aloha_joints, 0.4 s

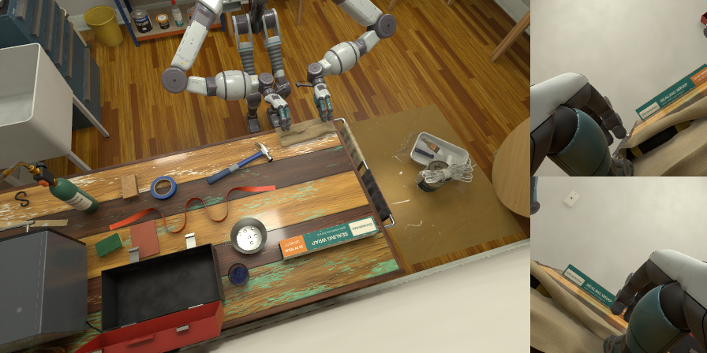R joints 80 46 -96 128 -43 -85 95, 639 -75 40, 77 -1 -64, 64 8 76, 30, tips 21 33 153, 30 83 155, 6 83 155. L joints 68 54 -82 129 -45 -73 95, 643 134 41, 76 -2 -65, -64 6 -76, 30, tips 21 -33 153, 30 -83 154, 6 -84 154. Torso joints 387. Base. Camera 1426 -410 1192, -43 13 -90, 28 96 0
[1.180, 0.949, -1.427, 2.250, -0.789, -1.269, 1.666, 0.25, 0.021, -0.033, 0.153, 0.030, -0.083, 0.154, 0.006, -0.084, 0.154, 1.394, 0.807, -1.681, 2.232, -0.742, -1.476, 1.656, 0.25, 0.021, 0.033, 0.153, 0.030, 0.083, 0.155, 0.006, 0.083, 0.155, 0.387, 0.000, 0.000, 0.000]

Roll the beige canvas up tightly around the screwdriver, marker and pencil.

[1.137, 0.957, -1.452, 2.290, -0.871, -1.314, 1.670, 0.35, 0.021, -0.026, 0.153, 0.030, -0.090, 0.154, 0.006, -0.090, 0.154, 1.368, 0.809, -1.716, 2.269, -0.813, -1.533, 1.652, 0.34, 0.021, 0.027, 0.153, 0.030, 0.089, 0.155, 0.006, 0.089, 0.155, 0.388, 0.000, 0.000, 0.000]
